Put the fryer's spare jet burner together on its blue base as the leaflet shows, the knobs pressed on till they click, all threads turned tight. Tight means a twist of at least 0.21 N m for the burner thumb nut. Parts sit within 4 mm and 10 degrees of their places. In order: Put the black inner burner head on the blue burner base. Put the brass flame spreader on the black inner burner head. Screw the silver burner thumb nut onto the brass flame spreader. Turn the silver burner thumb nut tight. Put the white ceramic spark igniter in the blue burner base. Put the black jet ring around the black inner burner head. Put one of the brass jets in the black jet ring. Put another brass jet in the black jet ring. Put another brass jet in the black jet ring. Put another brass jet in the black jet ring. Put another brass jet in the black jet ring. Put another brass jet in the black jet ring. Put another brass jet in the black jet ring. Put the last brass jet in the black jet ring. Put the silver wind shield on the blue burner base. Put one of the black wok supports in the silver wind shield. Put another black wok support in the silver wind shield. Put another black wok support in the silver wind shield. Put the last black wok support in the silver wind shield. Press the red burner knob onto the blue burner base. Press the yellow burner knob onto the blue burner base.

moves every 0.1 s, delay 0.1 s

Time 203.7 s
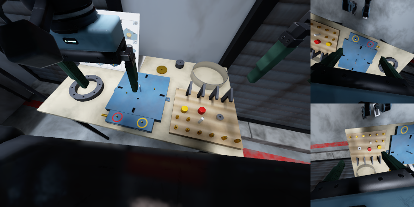C559 R564541287500600500400500509110e629507251 L474549289499600500400499509110e398508291 E505558

hold
B501501499
B504505498
B508511496
B512517495
B515521493
B518525491
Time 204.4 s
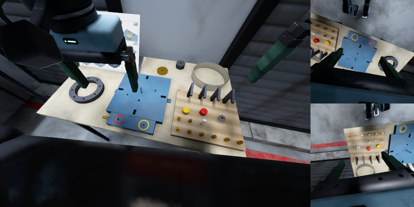C559 R564541287499600500400499509110e628507251 L474549289499600500400499509110e397508292 E505558

B521529490
B523532489
B525534488
B526536487
B527536487
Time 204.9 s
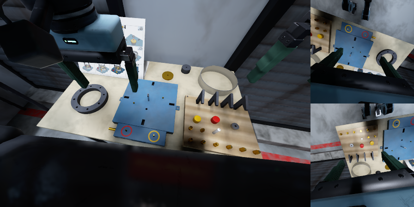C559 R564541287500600500400500509110e628507252 L474549289499600500400499509110e397508293 E506558

B527536487
B526535487
B524533488
B522530489
B520527491
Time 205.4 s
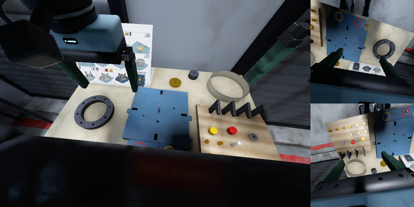C559 R564541287500600500400500509110e628507251 L474549289499600500400499509110e398508292 E506558

B517523492
B513519493
B510514495
B506508497
B502503499
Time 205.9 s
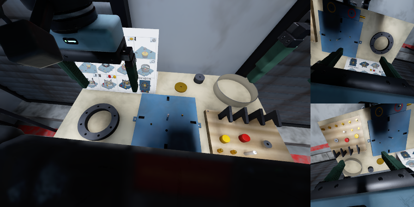C559 R564541287500600500400500509110e630507251 L474549289499600500400499510110e399508291 E506558

hold
hold
hold
hold
E498500
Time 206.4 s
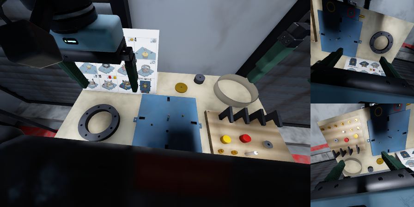C559 R564541287500600500400500509110e629507251 L474549289499600500400499509110e398508291 E505558

E481500
E452499
E422499
E407499
E412499
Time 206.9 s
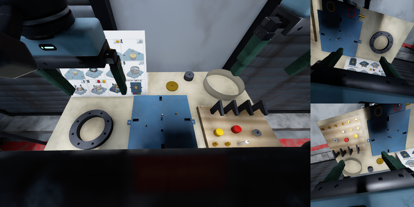C558 R551541299500600500401500488110e623507277 L462549282499600500401499488110e388508268 E493558

E439499
hold
hold
hold
hold
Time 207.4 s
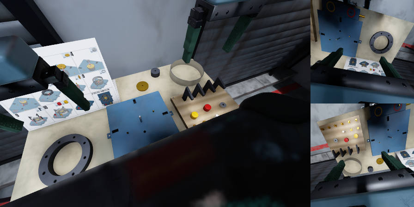C558 R532541310500600500407500462110e607507307 L451549270499600500407499463110e383508237 E478558

hold
hold
R495504510500500500470 L489501503500500500460
R490509522 L477504506500500500460
R485519531 L467514509500500500460
R482528535e485510513 L461522511500500500470
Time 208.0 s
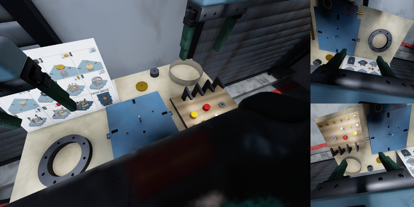C558 R528545318500600499408500462080e603509311 L442551272499600500407499463076e378513233 E478558

R482533537e484511513 L459526511
R482533538e484512513 L459526511
R482533538e480513514 L459526511
R482533539e480513513 L459525511
R482534539e478515513 L458526511
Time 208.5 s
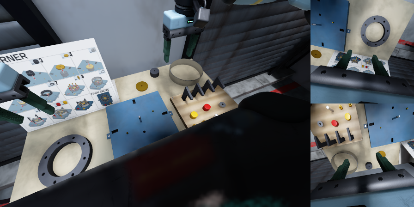C558 R518563338500600499408500462080e593516318 L420565278500600499407500463060e370525222 E478558

R482534538e477515512 L458526512500500501500
R482533538500501501500e475513511 L460526511
R482533538e472515511 L462525510
R481533538 L471523508
R481534538 L482521505
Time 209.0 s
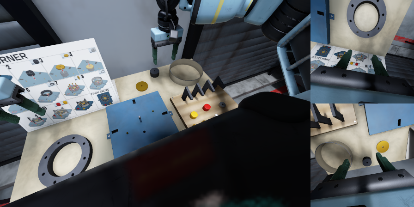C558 R508582359500600499407499463080e578525324 L400579284500600499407499463060e367532215 E478558

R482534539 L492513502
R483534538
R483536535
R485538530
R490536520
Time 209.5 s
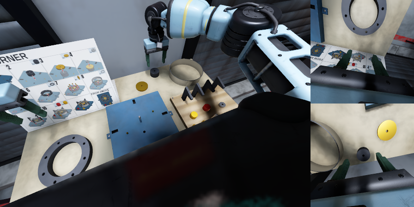C558 R500601378500600499407499462080e557537327 L398582284499600499407499463060e367534214 E478558

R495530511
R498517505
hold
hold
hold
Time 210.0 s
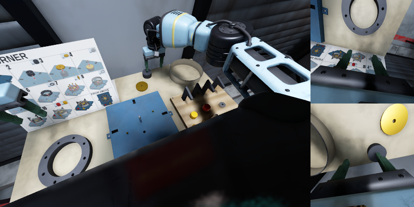C558 R498609380500600499407500462080e552542326 L398582284499600499407499463060e367534215 E478558

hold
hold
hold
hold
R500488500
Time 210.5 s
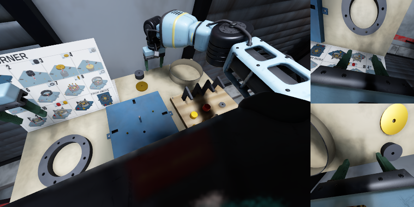C558 R498609380500600500407500462080e552542326 L398582284499600499407499463060e367534215 E478558

R500478500
R500482500
hold
hold
hold
